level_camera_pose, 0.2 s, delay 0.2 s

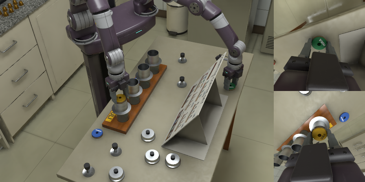R -143 980 1042, 0 100 0, -81 0 -59, 51. L 404 1118 1238, -1 100 0, -81 0 -59, 50. Base. Camera 1137, -5 67 74, 100 7 0
R464745510500600500419500441051 L601780559499600500419500441050 B500500500

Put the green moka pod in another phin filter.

R464745510500600500419500441070 L601780559499600500419499441044
